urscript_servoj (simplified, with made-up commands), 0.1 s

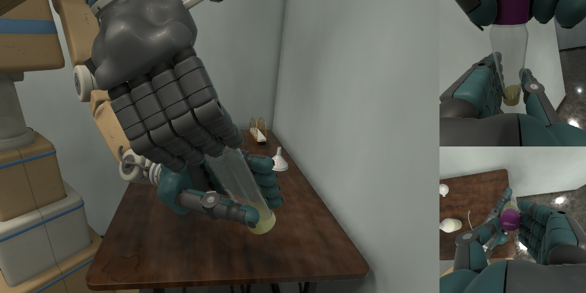R joints 63 -8 51 17 -82 78, 722 105 329, 32 38 -87, 63 -77 -11, 38, tips 0 -38 180, 43 26 184, 14 26 184, -14 26 184, -43 26 184. L joints 27 -5 46 -151 -31 -141, 766 160 219, 99 8 13, 12 -93 -36, 42, tips 0 31 195, 43 -37 198, 14 -37 198, -14 -37 198, -43 -36 198. Torso joints 626. Camera 963 -137 459, -60 70 -40, 75 66 2
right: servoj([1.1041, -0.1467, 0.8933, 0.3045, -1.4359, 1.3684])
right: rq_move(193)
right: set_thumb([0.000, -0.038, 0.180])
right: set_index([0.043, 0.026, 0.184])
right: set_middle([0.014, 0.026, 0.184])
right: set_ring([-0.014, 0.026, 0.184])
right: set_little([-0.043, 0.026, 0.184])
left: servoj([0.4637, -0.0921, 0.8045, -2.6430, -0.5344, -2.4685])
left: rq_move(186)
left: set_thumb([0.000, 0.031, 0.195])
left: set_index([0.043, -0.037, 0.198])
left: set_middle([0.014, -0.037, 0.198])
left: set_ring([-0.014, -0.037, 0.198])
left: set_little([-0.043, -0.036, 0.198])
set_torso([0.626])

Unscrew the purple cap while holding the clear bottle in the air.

right: servoj([1.1108, -0.1460, 0.8873, 0.3121, -1.4342, 0.9595])
right: rq_move(255)
right: set_thumb([0.000, -0.010, 0.171])
right: set_index([0.043, 0.013, 0.180])
right: set_middle([0.014, 0.013, 0.180])
right: set_ring([-0.014, 0.013, 0.180])
right: set_little([-0.043, 0.013, 0.180])
left: servoj([0.4604, -0.0922, 0.8071, -2.6632, -0.5265, -2.4679])
left: rq_move(211)
left: set_thumb([0.000, -0.071, 0.134])
left: set_index([0.043, 0.027, 0.178])
left: set_middle([0.014, 0.028, 0.178])
left: set_ring([-0.014, 0.027, 0.178])
left: set_little([-0.043, 0.028, 0.178])
